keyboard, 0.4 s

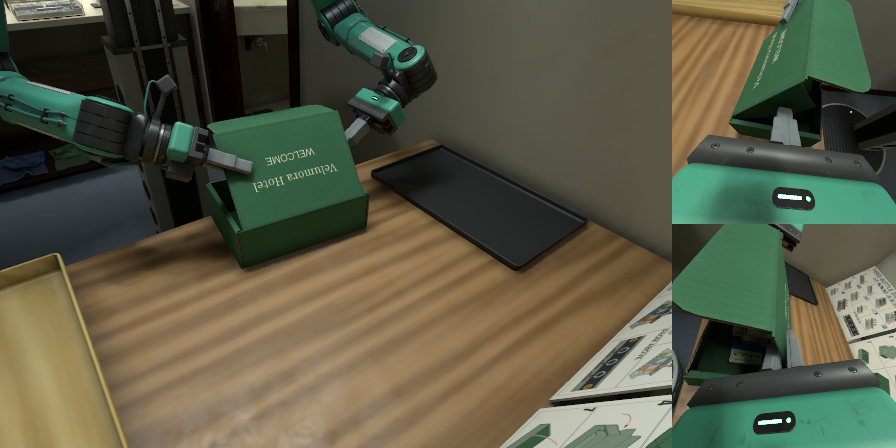R -142 364 626, 89 41 21, 45 -65 -61, 8. L 27 383 754, -67 56 -49, -55 7 83, 0. Base. Camera 1279, 2 61 80, 100 -4 0

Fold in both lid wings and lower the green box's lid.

R> a6 f14 w9 k8 l5 x8 L> d17 r21 w34 k1 q5 l14 z46
